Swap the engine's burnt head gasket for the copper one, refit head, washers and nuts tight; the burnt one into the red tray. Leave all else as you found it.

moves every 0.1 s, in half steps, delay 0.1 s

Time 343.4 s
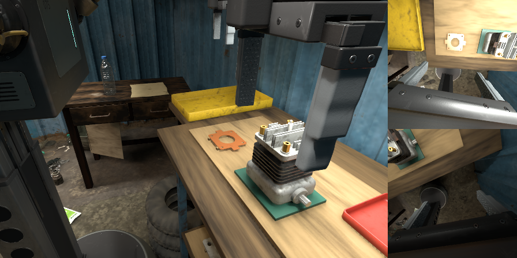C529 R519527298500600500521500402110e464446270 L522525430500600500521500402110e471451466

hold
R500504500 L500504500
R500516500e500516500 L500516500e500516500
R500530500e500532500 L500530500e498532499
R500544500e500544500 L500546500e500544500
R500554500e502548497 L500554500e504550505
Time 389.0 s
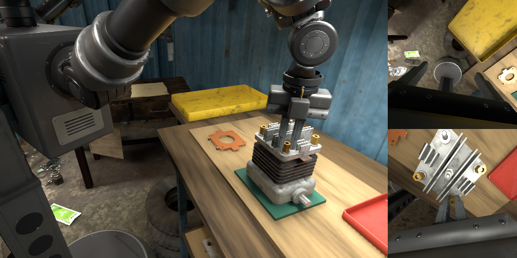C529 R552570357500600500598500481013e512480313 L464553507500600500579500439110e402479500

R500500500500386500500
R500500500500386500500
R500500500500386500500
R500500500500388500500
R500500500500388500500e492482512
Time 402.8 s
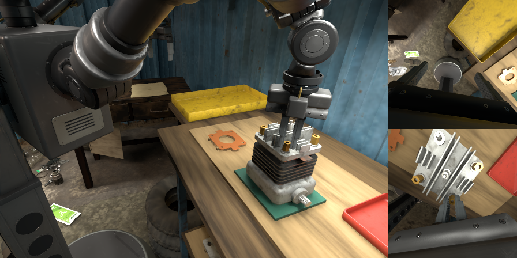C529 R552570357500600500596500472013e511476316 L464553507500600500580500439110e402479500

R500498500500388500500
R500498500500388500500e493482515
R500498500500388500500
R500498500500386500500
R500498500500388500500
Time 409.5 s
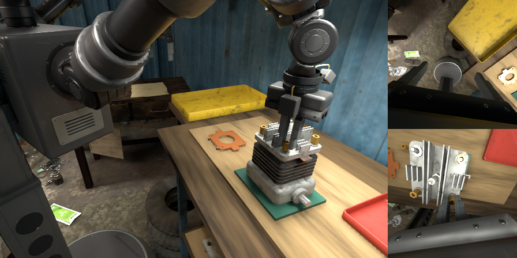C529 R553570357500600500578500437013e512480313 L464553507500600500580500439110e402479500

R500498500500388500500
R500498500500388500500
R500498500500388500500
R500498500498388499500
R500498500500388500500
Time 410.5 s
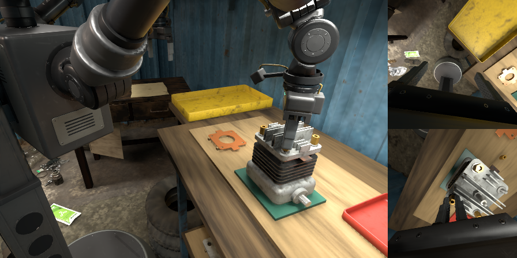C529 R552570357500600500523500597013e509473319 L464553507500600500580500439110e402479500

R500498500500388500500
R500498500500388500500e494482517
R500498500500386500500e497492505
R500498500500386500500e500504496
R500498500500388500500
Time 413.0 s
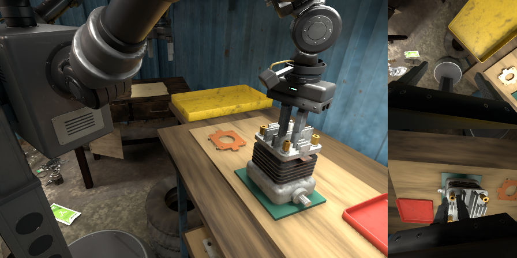C529 R553565357500600500446500584019e509476315 L464553507500600500580500439110e402479501

R499500502500614500500
R497500501500614500500
R498500499500614500500
R500500500500612500500
R500500500500612500500e506508499
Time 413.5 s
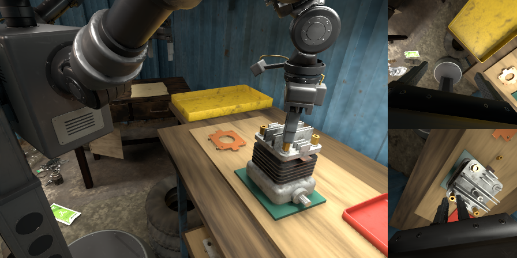C529 R552565357500600500542500591019e510478313 L464553507500600500580500439110e402479501

R500500500500614500500e501498503
R500498500500612500500
R498498499500614500500e497492505
R500500500500614500500e496488507
R500500500500614500500
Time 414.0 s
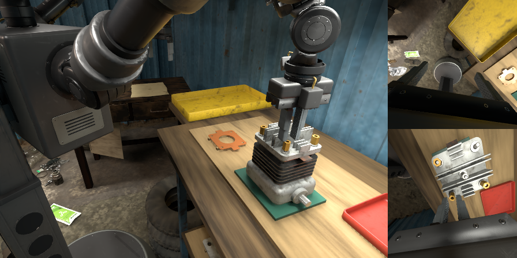C529 R553565357501600500599499513019e511479313 L464553507500600500580500439110e402479501

R499500502502612501500
R500500500502612501500e502506497
R500500500500612500500e494488506
R498500499500614500500
R497498501500614500500
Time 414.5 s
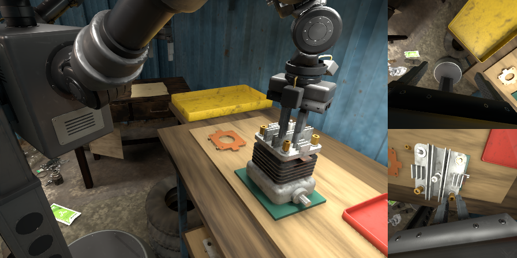C529 R553565357500600500564500423019e511478313 L464553507500600500580500439110e402479501

R500502500500606500500e504512493
R500516500500568500500
R500530500500528500500
R499524502
hold
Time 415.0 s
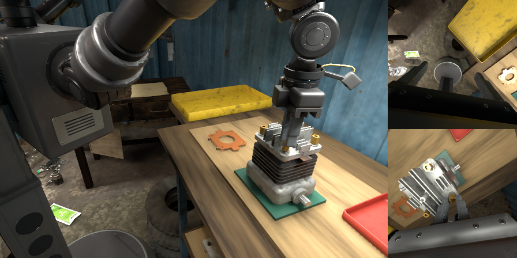C529 R552568357500600500498500400019e512482312 L464553507500600500580500439110e402479500

hold
R497498501500498500481
hold
hold
hold
hold
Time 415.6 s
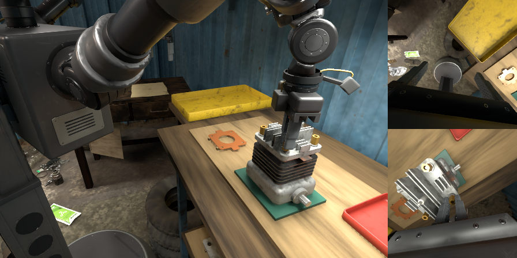C529 R553569357500600500499500400014e513482312 L464553507500600500580500439110e402479500

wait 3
R500498500500456500500
R500498500500412500500
R500498500500390500500
R500498500500388500500
R500498500500386500500e492480512
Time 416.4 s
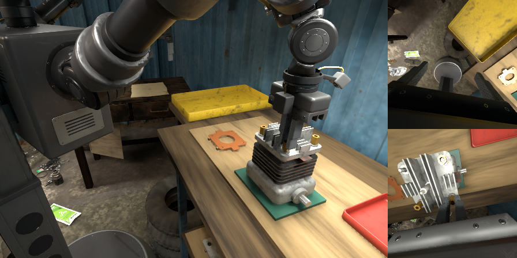C529 R553569357500600500547500412013e512481313 L464553507500600500580500439110e402479500

R500498500500386500500
R500498500500388500500
R500498500500386500500
R500498500500388500500
R500498500500386500500
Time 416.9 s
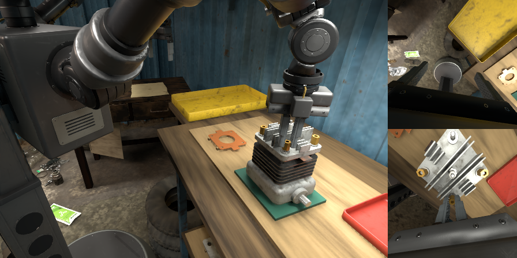C529 R553569357500600500600500492013e511477315 L464553507500600500580500439110e402479500

R500498500500386500500
R500498500500386500500
R500498500500388500500e493480515
R500498500500388500500
R500498500500388500500
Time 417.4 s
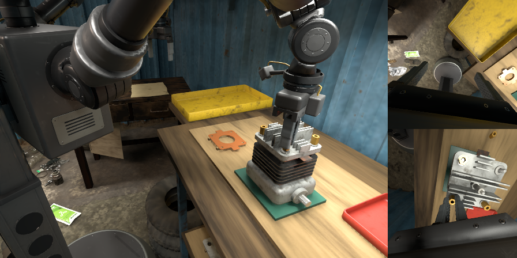C529 R552569357500600500560500580013e510473318 L464553507500600500580500439110e402479501

R500498500501386498500
R500498500501388498500
R500498500500386500500
R500498500500386500500
R500498500500388500500e498502499
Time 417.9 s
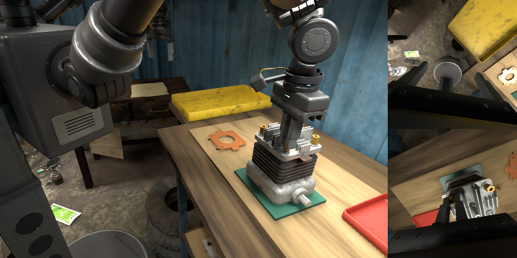C529 R552569357500600500464500593013e508470321 L464553507500600500580500439110e402479501

R500498500500386500500
R500496500501388498500
R500494500501388498500e499502494
R500492500500386500500
R500492500500386500500e497496501
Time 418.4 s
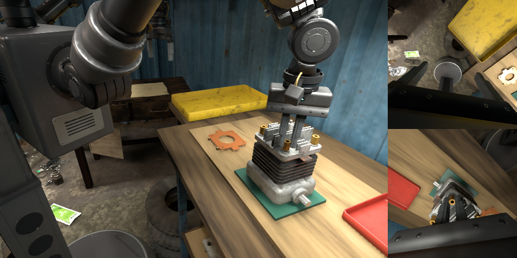C529 R553569357500600500402500520013e508470321 L464553507500600500580500439110e402479500

R498490499500394500500
R497496501500432500500
R499500502500472500500
hold
hold
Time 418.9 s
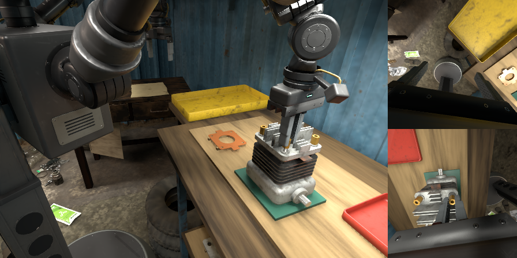C529 R552568357500600500413500451013e507468322 L464553507500600500580500439110e402479500

hold
hold
hold
R500498500
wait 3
R498488499
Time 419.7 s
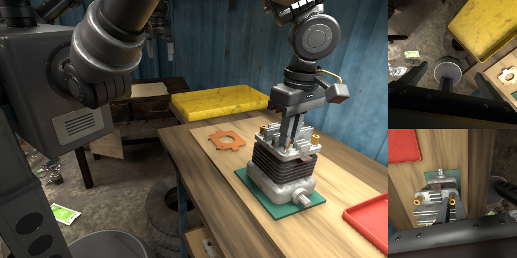C529 R552568357500600500413500451013e507468322 L464553507500600500580500439110e402479500

R498476499e493498493
R499470502e492500490
R495474504500502500500e495502490
R488484516500512500500e503508492
R479492534500522500500e513516491
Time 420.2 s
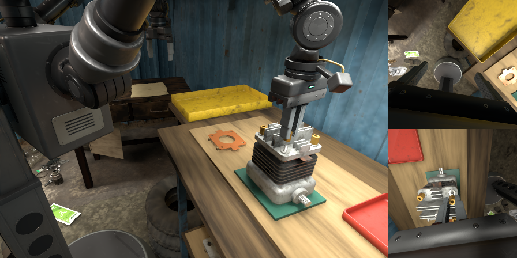C529 R552563357500600500413500451013e505468320 L464553507500600500580500439110e402479500

R462500559500538500500e518514505
R451500578500550500500e519502522
R442500587500556500500
R443500589502558501500
R443502589502560501500
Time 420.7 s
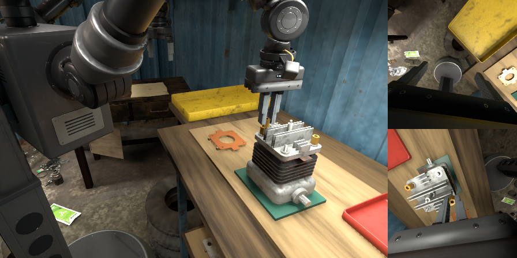C529 R542562372501600499401501485013e509469323 L464553507500600500580500439110e402479501

R441508588502566501500e532502554
R445524583502578501500e539510558
R452544576502590501500
R463568557502600501500
R475584539502604501500
